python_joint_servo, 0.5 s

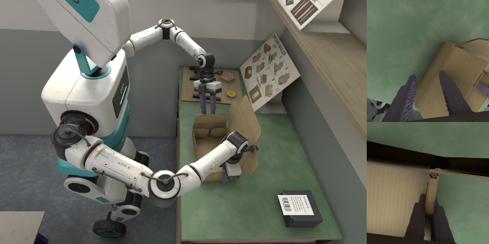R joints 82 24 -86 68 -98 86 -145, 574 -150 15, 3 1 -100, 16 -99 0, 9. L joints 95 51 -96 103 -78 60 -81, 498 129 101, 16 -44 -88, 73 -55 41, 44. Torso joints 303. Base. Camera 372 -629 897, 1 66 -75, 100 6 6
right.servo_j([1.426, 0.411, -1.503, 1.185, -1.714, 1.505, -2.529])
right.gripper.move(0.009)
left.servo_j([1.655, 0.886, -1.679, 1.805, -1.359, 1.055, -1.411])
left.gripper.move(0.044)
torso.move(0.303)
base.move(0.000, 0.000, 0.000)

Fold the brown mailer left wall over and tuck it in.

right.servo_j([1.409, 0.383, -1.513, 1.127, -1.702, 1.509, -2.556])
right.gripper.move(0.005)
left.servo_j([1.638, 0.807, -1.651, 1.715, -1.345, 1.098, -1.691])
